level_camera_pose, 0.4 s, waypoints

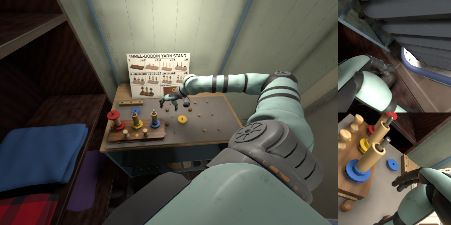R 15 486 432, 0 100 0, -95 0 31, 70, tips 13 -2 104, 20 81 105, 6 80 105. L -212 969 -208, 4 96 -28, 13 -28 -95, 81, tips 13 10 103, 18 -89 104, 3 -90 105. Base. Head -36 48. Camera 1436, 3 77 63, 100 -3 0
R504622358500600500405500531070t500500500i500500500m500500500 L447742198504596472513472405081t500500500i500500500m500500500 B500500500 E500500

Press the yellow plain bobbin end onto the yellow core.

R532637366500600500423500564070t500499500i499499500m500500501
